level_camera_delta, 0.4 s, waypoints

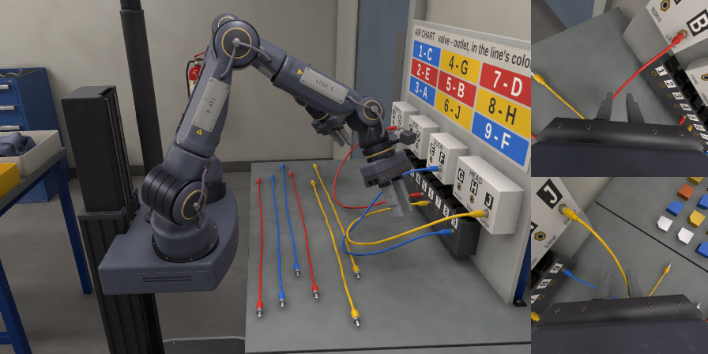R 283 450 827, 33 86 -38, -76 0 -65, 24. L 252 482 1373, 59 80 13, 64 -36 -68, 24. Base. Camera 639, -1 40 92, 100 3 0

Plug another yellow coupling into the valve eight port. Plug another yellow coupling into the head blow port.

R445544524501553500500 L434495628511453518500 B500500500
